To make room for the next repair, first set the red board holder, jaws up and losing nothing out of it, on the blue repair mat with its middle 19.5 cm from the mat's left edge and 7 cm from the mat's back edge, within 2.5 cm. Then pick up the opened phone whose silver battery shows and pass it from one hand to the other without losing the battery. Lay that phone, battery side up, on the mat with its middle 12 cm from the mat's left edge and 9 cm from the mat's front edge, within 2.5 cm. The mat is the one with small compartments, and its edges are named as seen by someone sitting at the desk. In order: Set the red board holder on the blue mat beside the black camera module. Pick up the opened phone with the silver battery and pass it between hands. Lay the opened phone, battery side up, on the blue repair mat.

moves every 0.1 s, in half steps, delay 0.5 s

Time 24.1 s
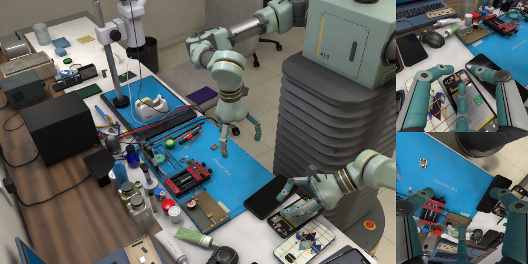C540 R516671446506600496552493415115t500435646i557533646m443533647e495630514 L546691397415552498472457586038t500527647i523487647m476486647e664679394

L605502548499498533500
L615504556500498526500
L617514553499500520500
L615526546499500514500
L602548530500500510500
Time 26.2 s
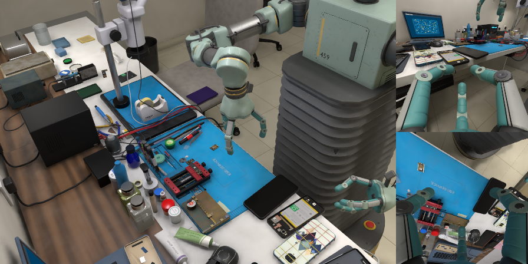C540 R519670447507600496552493415115t500435646i557533646m443533647e494629514 L589705413400500498498450587038t500527647i523487647m476487647e706664414

L378484446501502480500
L386488447502500473500e375578469
L396490450502500463500e369558451
L412490459503500456500e375534438
L427492466501500452500
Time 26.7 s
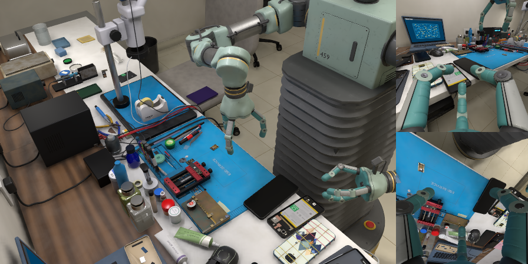C540 R519670447507600496552493415115t500435646i557533646m443533647e494629514 L572691410400505496494450587038t500527647i523487647m476487647e698677419

L436492470502500450500
L441494472502500450500
L441494472502500450500
L439494473501500452500
L439492473501500452500
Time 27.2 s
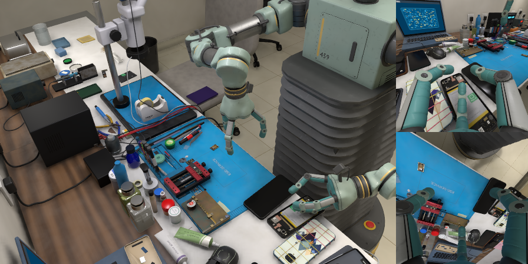C540 R519670447507600496552493415115t500435646i557533646m443533647e494629514 L550689399404528497483452586038t500527647i523487647m476487647e672688409

L442492476501500454500
L453492479501500462500
L465492486500500472500
L479494493501500483500
hold
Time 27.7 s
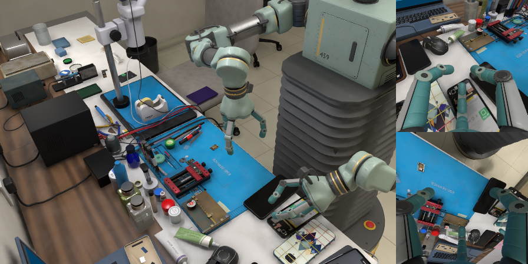C540 R519670447507600496552493415115t500435646i557533646m443533647e494629514 L538689393418557497469459585038t500527647i523487647m476487647e652682393

hold
L502496501
hold
L502500501
L503520500
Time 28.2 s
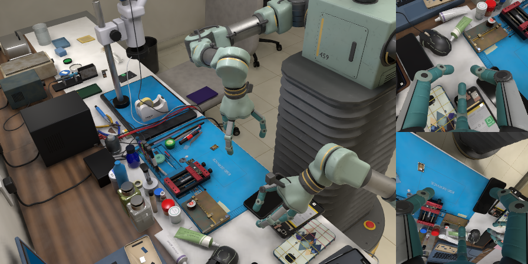C540 R519670447507600496552493415115t500435646i557533646m443533647e494629514 L529689388435576497459468585038t500527647i523487647m476487647e632671382

L506542499497500500500e513510506
L506558499e518516510
L507556504
L517540511
L527522520
L537510528
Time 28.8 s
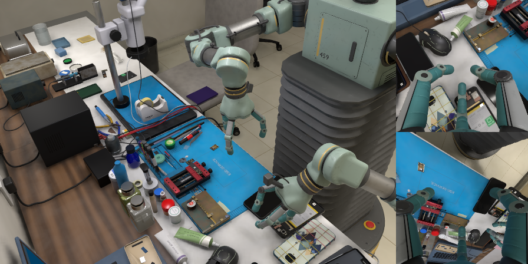C540 R519670447507600496552493415115t500435646i557533646m443533647e494629514 L528690388436577498459468585038t500527647i523487647m476487647e631671382

L540506530
L540502530m493497502
L537502528m491496503
L526502522m489496503
L515502513m488495504
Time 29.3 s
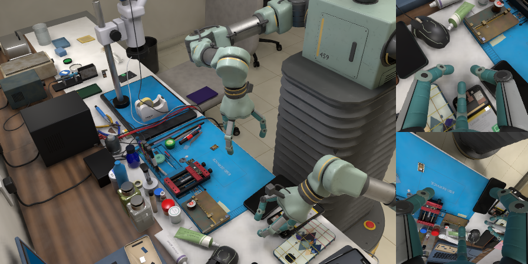C540 R519670447507600496552493415115t500435646i557533646m443533647e494629514 L531700389436577497459469585035t500527647i523487647m480488646e636674384

Lm487495504
R500498503 Lm485494504
Lm484494504
L502498504m483493504
L502478504m483493505
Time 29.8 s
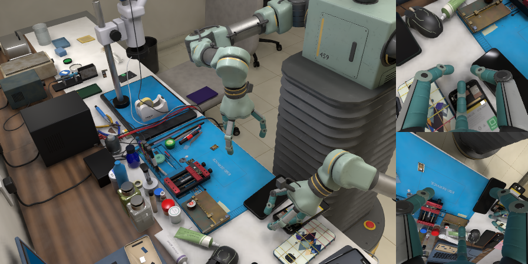C540 R519670447507600496552493415115t500435646i557533646m443533647e494629514 L538700394435576497459469586033t500527647i523487647m483489644e643674384

L503458503502500504500m482492505
L511454506501500514500
L521460509500500528500m492496501
L533476514499500538500m507503498e583534540
L538484516497500544500m511505497
L540490518499502546500m511505497
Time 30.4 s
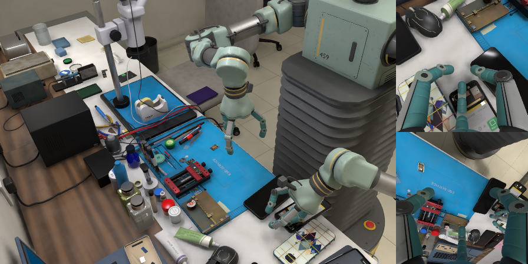C540 R519670447507600496552493415115t500435646i557533646m443533647e494629514 L538699394436576497459469586036t500527647i523487647m478488646e643674384

L538494516499502546500
L538494516499502546500
L537494518497500547500e585536586
L539494519497500547500m501500500e577534589
L544494519497500547500e573522581
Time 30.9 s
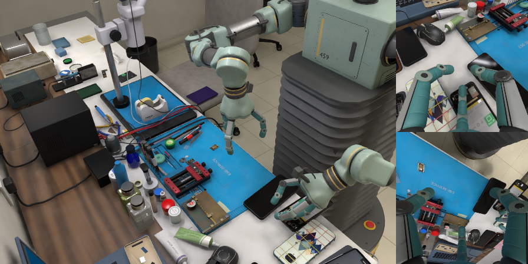C540 R519670447507600496552493415115t500435646i557533646m443533647e494629514 L543692396422563497465461585043t500527647i523487647m470484648e655676388

L562496525498500543500e587494564
L584498536498500540500e600464546
L603502549499500533500
L613506555500500526500
L617514553499500520500
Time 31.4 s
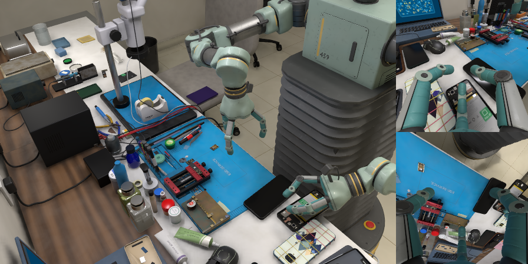C540 R519670447507600496552493415115t500435646i557533646m443533647e494629514 L551690400405531498483453586038t500527647i523487647m476487646e678684408

L615526546499500514500
L604548531498500512500e552436499
L584566518e527462496
L550570508e503494497
L520562504e487516497
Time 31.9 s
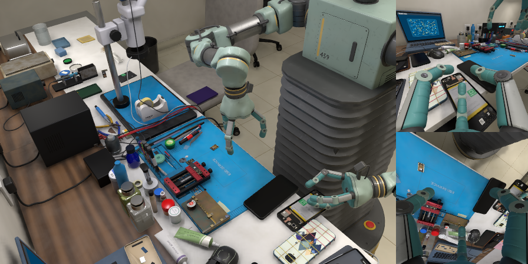C540 R519670447507600496552493415115t500435646i557533646m443533647e494629514 L570691408400507498495450587038t500527647i523487647m476487646e700673416

L503538503e484520500
L497518503
hold
hold
hold
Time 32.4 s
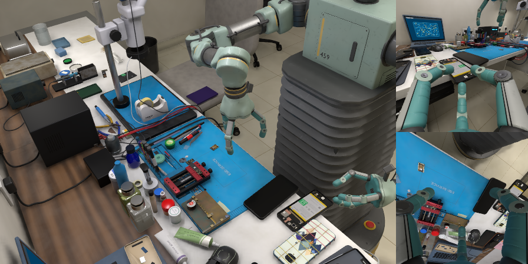C540 R519670447507600496552493415115t500435646i557533646m443533647e494629514 L588702413400500497498450587038t500527647i523487647m477487646e706665416

L479496503
L455496507502498501500t500496500i496502500m503502500
L440498510502496501500t500495500i495502500m504502500
L441498511t500495500i495502500m504502500
L461498509t500495500i495503500m504502500
